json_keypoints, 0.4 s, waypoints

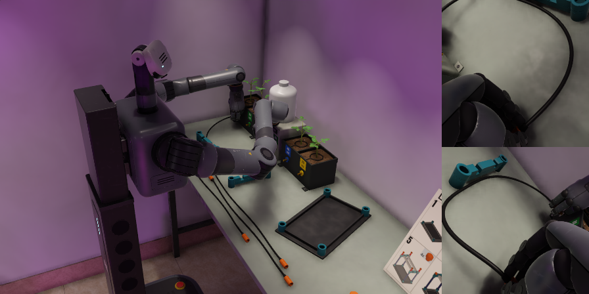R 581 167 60, 14 -1 -99, -15 99 -3, 6, tips 18 34 123, 24 57 124, 6 57 125, -14 43 57. L 592 469 59, 14 48 -87, 17 85 50, 6, tips 18 -39 122, 25 -62 124, 6 -62 125, -14 -43 57. Base. Camera -319 -1309 1060, 37 78 -51, 90 -43 -1
{"right": {"points": [563.7, 168.2, 178.3, 582.8, 153.6, 60.0, 578.8, 179.7, 59.1], "thumb": [17.5, 34.2, 123.3], "index": [24.4, 56.9, 124.4], "middle": [5.6, 57.4, 125.4], "ring": [-13.6, 43.1, 56.5]}, "left": {"points": [575.2, 411.3, 163.1, 593.9, 480.1, 65.7, 589.5, 458.0, 52.7], "thumb": [18.4, -39.4, 121.8], "index": [24.9, -62.0, 124.2], "middle": [5.6, -61.9, 124.8], "ring": [-13.6, -42.9, 56.8]}, "base": [0.0, 0.0, 0.000]}

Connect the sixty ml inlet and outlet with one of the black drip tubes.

{"right": {"points": [565.3, 167.2, 178.4, 584.0, 155.2, 60.1, 581.3, 175.0, 59.3], "thumb": [20.0, 60.4, 112.3], "index": [23.3, 43.4, 118.9], "middle": [5.6, 43.7, 118.0], "ring": [-13.5, 42.6, 57.5]}, "left": {"points": [576.3, 412.0, 163.2, 595.1, 477.9, 64.2, 591.9, 460.8, 54.2], "thumb": [20.0, -59.4, 112.8], "index": [23.9, -49.0, 120.2], "middle": [5.6, -47.9, 118.8], "ring": [-13.5, -42.4, 57.9]}, "base": [0.3, 0.0, -0.002]}
